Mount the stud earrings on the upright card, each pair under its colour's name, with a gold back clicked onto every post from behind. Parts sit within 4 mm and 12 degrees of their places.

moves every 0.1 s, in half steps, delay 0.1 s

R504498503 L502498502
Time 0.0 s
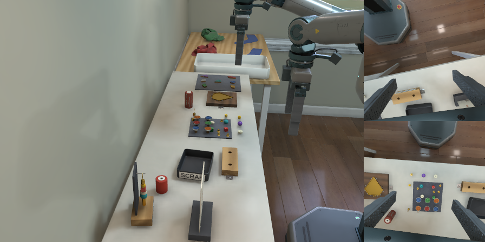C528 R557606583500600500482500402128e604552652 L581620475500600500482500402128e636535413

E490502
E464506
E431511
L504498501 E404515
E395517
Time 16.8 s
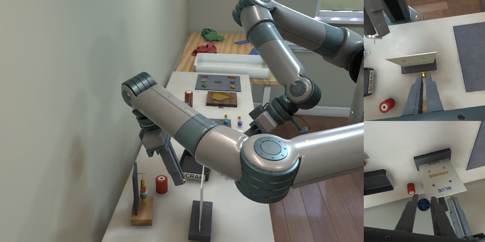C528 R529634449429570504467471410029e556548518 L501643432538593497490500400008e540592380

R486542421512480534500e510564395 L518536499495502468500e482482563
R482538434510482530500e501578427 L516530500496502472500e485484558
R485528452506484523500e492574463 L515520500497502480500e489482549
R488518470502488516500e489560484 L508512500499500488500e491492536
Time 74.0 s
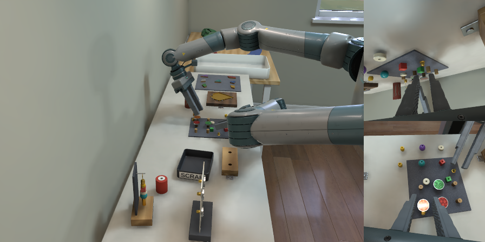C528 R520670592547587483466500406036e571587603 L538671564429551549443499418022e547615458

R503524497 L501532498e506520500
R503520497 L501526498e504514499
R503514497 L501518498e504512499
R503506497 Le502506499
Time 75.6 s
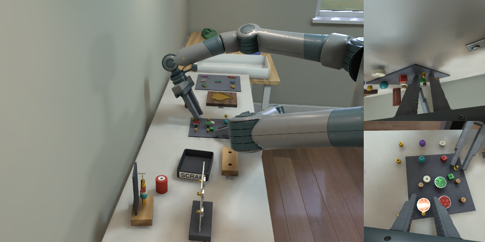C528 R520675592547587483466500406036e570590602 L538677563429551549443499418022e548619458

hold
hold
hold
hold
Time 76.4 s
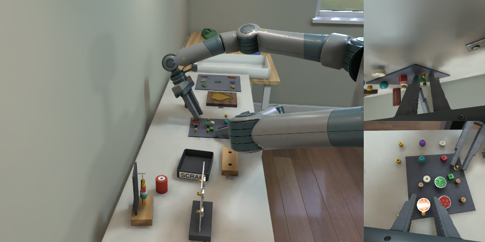C528 R520675592547587483466500406036e570590602 L538677563429551549443499418022e548619458

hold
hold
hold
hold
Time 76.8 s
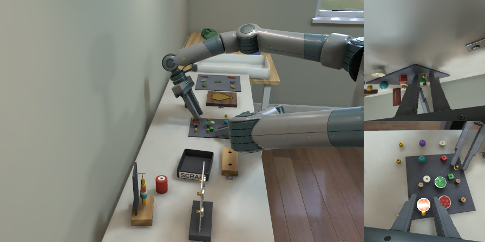C528 R520675592547587483466500406036e570590602 L538677563429551549443499418022e548619458

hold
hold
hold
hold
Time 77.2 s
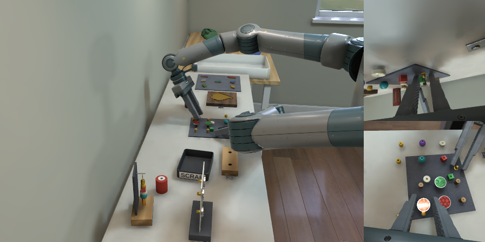C528 R520675592547587483466500406036e570590602 L538677563429551549443499418022e548619458

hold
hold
R503496497500500500464 L501498498502500499478
hold
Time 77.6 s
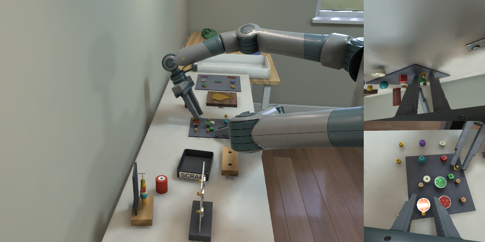C528 R520675592547587483466500406036e570590602 L538677563429551549443499418022e548619458

hold
R502498499
R502496499 L502494499
R504488499 L504482499
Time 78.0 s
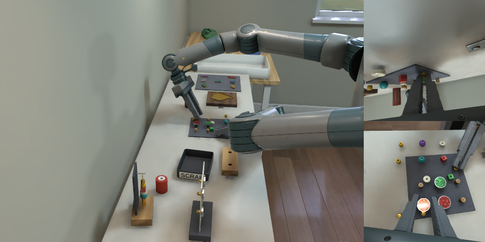C528 R520675592547586483466500406029e570590602 L538677563430551549443500418008e548619458

R505474496 L504466499
R510454497 L503444497e490466501
R512440492501500504500 L499428490498500499500e481450491
R519438478504496507500 L494416462497502497500e470440467
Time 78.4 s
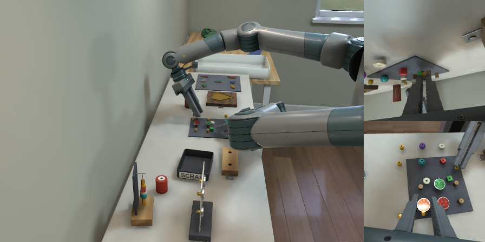C528 R520670592547587483466500406029e571588603 L538672563430551549443500418008e547617458

R520444459506492515500 L488412433493502491500e460432438
R522454438508488523500 L483414403490504488500e452422408
R523464419509486531500 L479420386487504483500e454420392
R526474406508484537500 L478428375484504480500e459420381
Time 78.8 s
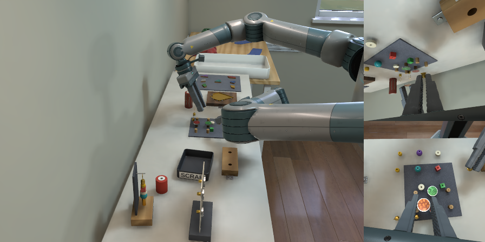C528 R523662586540591489471501404029e576579609 L536658553433556548442500419008e541606450

R525480396509482541500 L479434371483504476500e467420372
R525486387508482543500 L478440369480502472500e472416371
R522490378506482546500e517468508 L477444365479502470500e482416368
R522494371506482546500 L474450362476500467500e493418369
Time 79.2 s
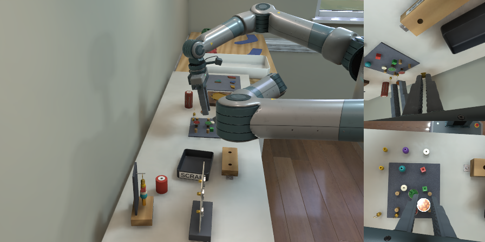C528 R527659569518598497480501402029e583571615 L532648532442569543440500420008e535593430

R521494366505482546500 L474450360474498466500
R519498360505482546500 L473456358473496464500
R516500356503482547500 L469462357473494464500
R512500356501484548500e445490443 L463470359473492462500
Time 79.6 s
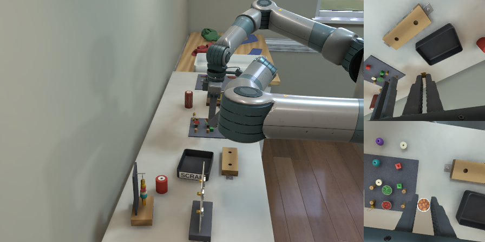C528 R530659548492600502490501401029e583567613 L527640510456584532440500420008e535580409

R509500352501486548500 L457480358472488460500
R507500353501490548500 L452494366474484459500
R504500349499492548500 L449510375474482459500
R500498351498494546500 L448526386477480461500e507506467
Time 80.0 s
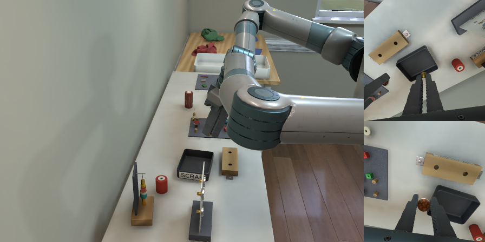C528 R531660524466594502497501400029e573566603 L520638488475595517446500416008e537574393

R498496351498496546500 L448536394477478461500
R496496352500498544500 L449546400479476460500
R496498352500500544500e417544322 L452552408479476460500
R496498352499502542500 L458560414481476460500
